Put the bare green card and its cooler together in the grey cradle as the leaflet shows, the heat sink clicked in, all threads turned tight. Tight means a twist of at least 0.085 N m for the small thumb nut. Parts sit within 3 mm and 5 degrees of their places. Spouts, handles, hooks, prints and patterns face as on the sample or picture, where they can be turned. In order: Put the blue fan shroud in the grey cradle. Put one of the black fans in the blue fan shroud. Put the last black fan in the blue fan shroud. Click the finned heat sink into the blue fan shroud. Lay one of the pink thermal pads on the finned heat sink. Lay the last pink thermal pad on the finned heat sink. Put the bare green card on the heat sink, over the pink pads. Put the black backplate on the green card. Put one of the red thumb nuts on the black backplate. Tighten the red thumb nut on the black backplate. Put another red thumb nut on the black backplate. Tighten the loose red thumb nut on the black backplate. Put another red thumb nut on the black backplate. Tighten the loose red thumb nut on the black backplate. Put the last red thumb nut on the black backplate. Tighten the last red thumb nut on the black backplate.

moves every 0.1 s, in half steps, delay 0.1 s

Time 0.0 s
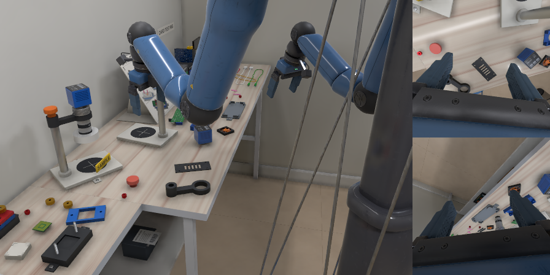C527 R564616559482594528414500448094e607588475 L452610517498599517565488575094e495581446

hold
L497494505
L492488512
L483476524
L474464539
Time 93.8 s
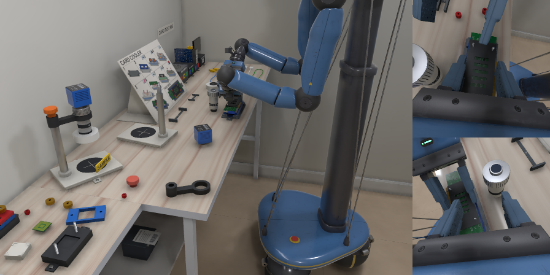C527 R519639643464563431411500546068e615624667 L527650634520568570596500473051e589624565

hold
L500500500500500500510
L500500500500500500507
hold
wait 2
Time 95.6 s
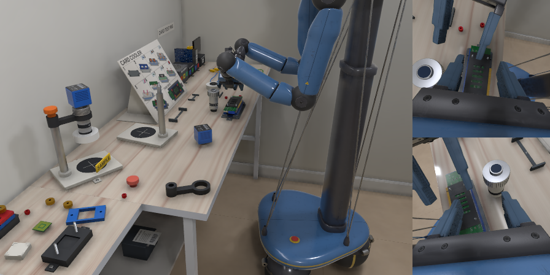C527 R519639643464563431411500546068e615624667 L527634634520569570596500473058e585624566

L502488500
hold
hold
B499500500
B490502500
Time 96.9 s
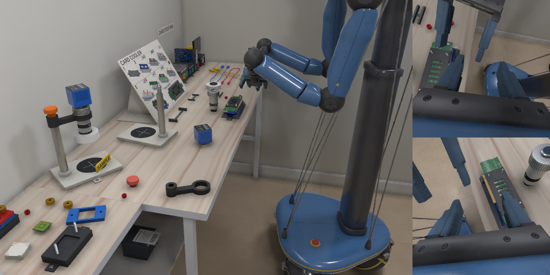C527 R542639636464563431411500546068e637624661 L551632627519568570596500473058e607624560

B501507496
B497511494
B495515492
B494518490
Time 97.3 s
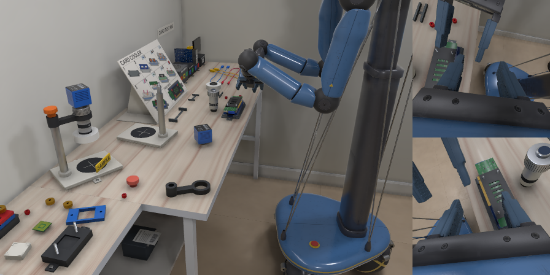C527 R542639634463563432412500548068e638624657 L550633625521568570596500471058e606624556

B494521489
B494523487
B494525486
B494528484
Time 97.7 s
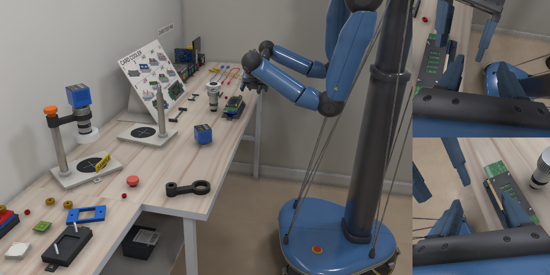C527 R544639628460563433414500551068e642624646 L552633618524568569595500468058e606624548

B493531483
B491534481
B491537480
B491539478
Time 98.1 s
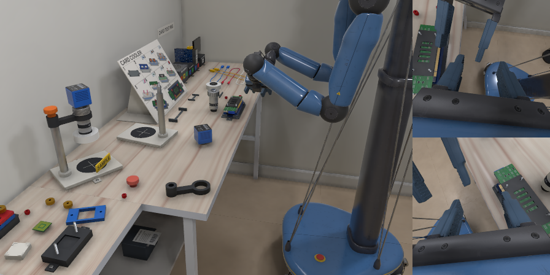C527 R548639618457563436417500556068e646624631 L556632608528568567593500462058e605624534

B491541477
B490543476
B490545475
B489547474
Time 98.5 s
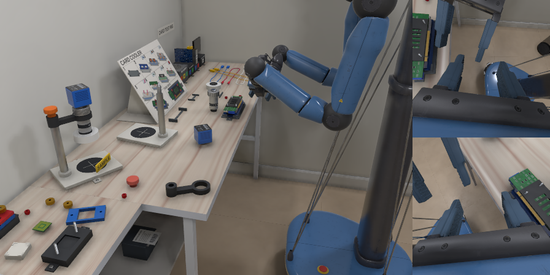C527 R552639606452563439422500562068e651624611 L559633595533568565589500455058e602624518

B488549473
B488550472
B488552471
B488553470
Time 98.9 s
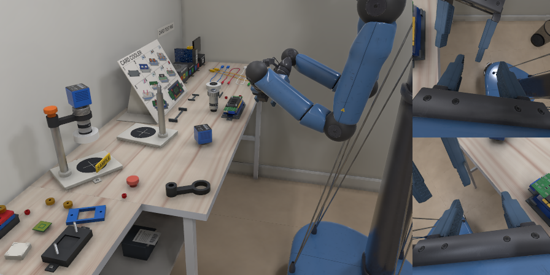C527 R555639591447563444427500569068e654624588 L561633579538568562585500448058e598624499

B488554470
B488555469
B488556469
B487557469
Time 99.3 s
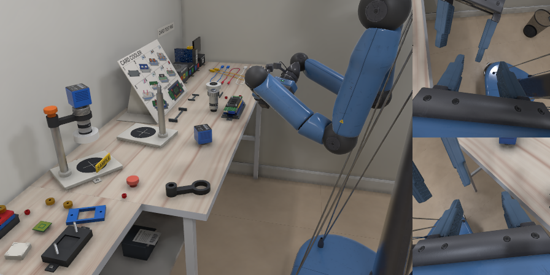C527 R557639574442563449434500575068e656624562 L562633562544568558580500440058e591624479

B487557469
B487557468
B487557468
B487557468
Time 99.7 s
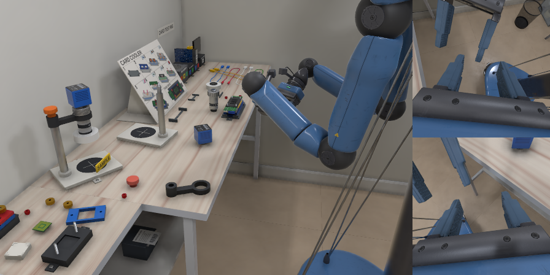C527 R558639556437563455442500581068e654624535 L561633544550568554573500432058e582624459

B488557468
B488556469
B487555470
B487555470
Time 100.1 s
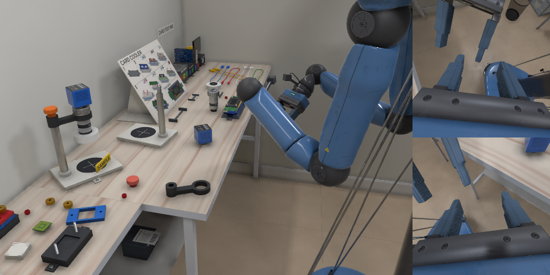C527 R556639539433563461450500587068e651624508 L559633527555568549567500425058e571624440

B488554470
B488553470
B488551471
B489550472
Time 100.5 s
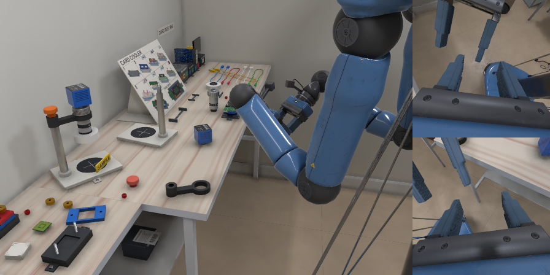C527 R554639523430563468458500591068e645624484 L555633511559568543559500419058e559624423

B489548474
B489546474
B490544475
B490543476
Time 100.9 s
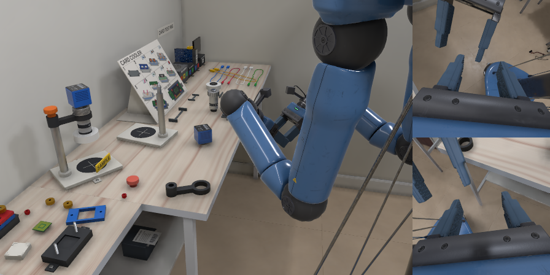C527 R550639510427563474466500594068e637624463 L550633497562568538553500415058e547624409

B490541478
B491538479
B492535480
B492532482
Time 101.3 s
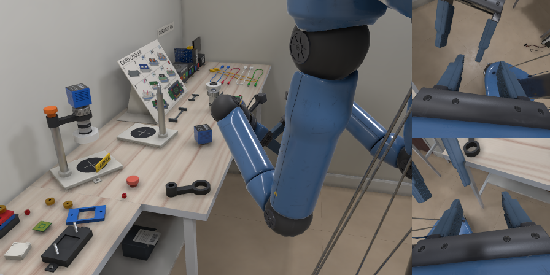C527 R546639498426563479472500596068e630624446 L546632486565568534547500412058e537624398

B493530483
B494528485
B494525486
B494522488
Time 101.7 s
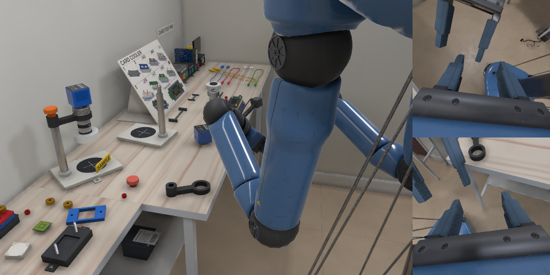C527 R543639490425563483477500597068e624624434 L541633477566568531542500409058e528624391

B495519490
B496515491
B497512493
B498510495
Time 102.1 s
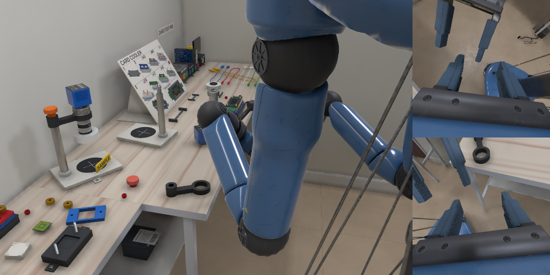C527 R541639486424563484480500598068e621624427 L539632474567568529540500408058e524624387

B499507496
hold
B502502500
B508507500
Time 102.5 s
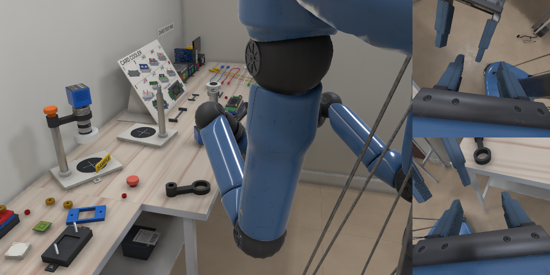C527 R540639485424563485480500598068e619624426 L538632473567568529539500408058e522624386

B516514500
B524520500
B531525501
B534528500
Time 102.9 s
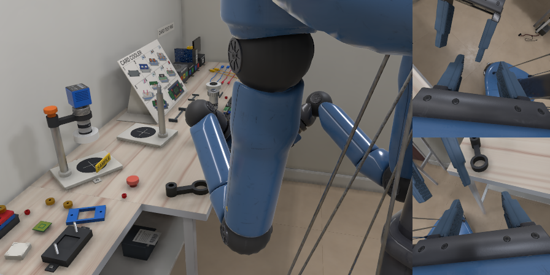C527 R529639489424563485480500598068e607624429 L527632476567569529539500408058e510624390

B534528500
B531526500
B526521501
B519515500
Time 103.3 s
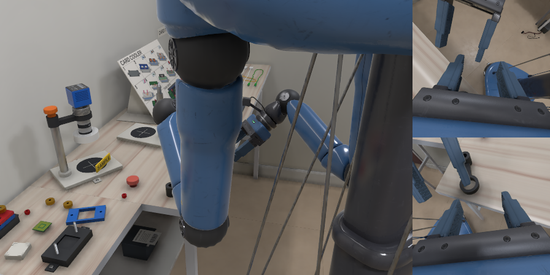C527 R510639494424563485480500598068e590624434 L508633481567568529539500408058e492624394

B510509500
hold
hold
hold
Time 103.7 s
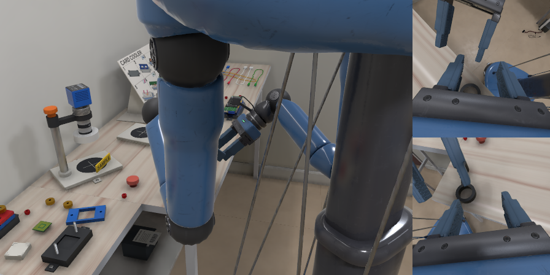C527 R507639495424563485480500598068e586624435 L505633482567568529539500408058e489624395

R502498500
hold
hold
hold
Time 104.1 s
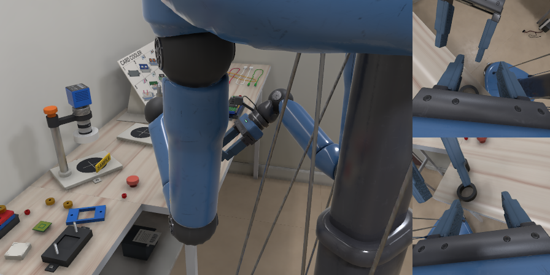C527 R507639495424563485480500598068e586624435 L505633482567568529539500408058e489624395

hold
hold
hold
L487500499503498503466
